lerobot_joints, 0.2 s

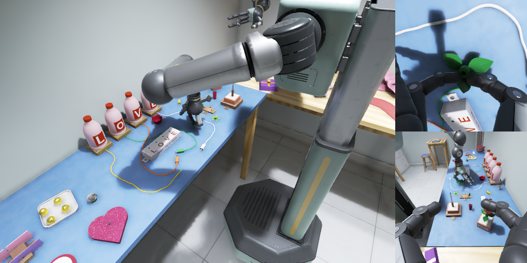R joints 126 75 -146 74 -85 89 77, 433 -425 1114, 5 97 -25, 100 -5 1, 60, tips 0 -40 137, 23 102 129, 0 38 139, -23 103 129. L joints 70 29 -94 104 -78 -23 133, 451 98 806, 6 -2 -100, -87 49 -6, 7, tips 0 17 128, 23 -96 135, 0 -7 129, -23 -96 135. Torso joints 767. Base. Camera -28 801 1492, 42 -63 -65, -85 -52 -4
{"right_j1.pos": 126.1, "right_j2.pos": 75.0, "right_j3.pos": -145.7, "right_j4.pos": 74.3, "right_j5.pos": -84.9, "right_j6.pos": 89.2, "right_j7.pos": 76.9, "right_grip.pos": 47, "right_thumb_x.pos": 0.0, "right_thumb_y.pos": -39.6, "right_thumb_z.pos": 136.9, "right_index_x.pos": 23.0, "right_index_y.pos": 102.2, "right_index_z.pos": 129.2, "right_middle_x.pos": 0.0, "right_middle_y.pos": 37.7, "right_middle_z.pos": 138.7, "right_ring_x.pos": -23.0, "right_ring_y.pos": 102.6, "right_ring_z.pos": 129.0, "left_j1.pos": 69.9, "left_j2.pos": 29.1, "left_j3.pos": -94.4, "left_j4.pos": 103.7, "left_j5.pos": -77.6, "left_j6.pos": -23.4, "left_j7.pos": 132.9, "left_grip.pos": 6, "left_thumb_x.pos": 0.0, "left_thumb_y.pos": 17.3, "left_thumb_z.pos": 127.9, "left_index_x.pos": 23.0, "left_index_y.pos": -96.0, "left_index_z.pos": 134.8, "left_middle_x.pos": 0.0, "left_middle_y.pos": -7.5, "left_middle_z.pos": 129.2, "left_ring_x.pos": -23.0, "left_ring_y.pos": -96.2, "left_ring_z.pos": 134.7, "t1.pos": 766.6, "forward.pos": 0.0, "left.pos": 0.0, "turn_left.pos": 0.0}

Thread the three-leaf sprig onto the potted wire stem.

{"right_j1.pos": 126.2, "right_j2.pos": 75.0, "right_j3.pos": -145.7, "right_j4.pos": 74.3, "right_j5.pos": -84.9, "right_j6.pos": 89.2, "right_j7.pos": 76.8, "right_grip.pos": 47, "right_thumb_x.pos": 0.0, "right_thumb_y.pos": -39.7, "right_thumb_z.pos": 136.8, "right_index_x.pos": 23.0, "right_index_y.pos": 102.0, "right_index_z.pos": 129.8, "right_middle_x.pos": 0.0, "right_middle_y.pos": 37.7, "right_middle_z.pos": 138.8, "right_ring_x.pos": -23.0, "right_ring_y.pos": 101.9, "right_ring_z.pos": 129.4, "left_j1.pos": 80.7, "left_j2.pos": 28.5, "left_j3.pos": -100.3, "left_j4.pos": 109.5, "left_j5.pos": -77.3, "left_j6.pos": -16.2, "left_j7.pos": 139.0, "left_grip.pos": 0, "left_thumb_x.pos": 0.0, "left_thumb_y.pos": 14.3, "left_thumb_z.pos": 126.9, "left_index_x.pos": 23.0, "left_index_y.pos": -91.2, "left_index_z.pos": 138.7, "left_middle_x.pos": 0.0, "left_middle_y.pos": -4.6, "left_middle_z.pos": 127.4, "left_ring_x.pos": -23.0, "left_ring_y.pos": -91.5, "left_ring_z.pos": 138.5, "t1.pos": 766.4, "forward.pos": -0.1, "left.pos": 0.1, "turn_left.pos": 0.0}
